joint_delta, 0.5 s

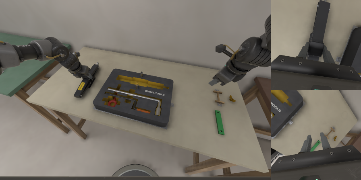R joints 126 53 -120 127 -73 -5 -60, 498 -361 217, 37 -6 -93, 61 -74 29, 31. L joints 94 35 -117 75 -48 -2 -58, 690 324 53, 36 -7 -93, -19 -98 1, 44. Torso joints 766. Base. Head 0 50. Camera 127 0 597, 64 0 -77, 0 -100 0

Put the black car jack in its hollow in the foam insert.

R503508500508499498500500 L566507507545465547434490 B500500500
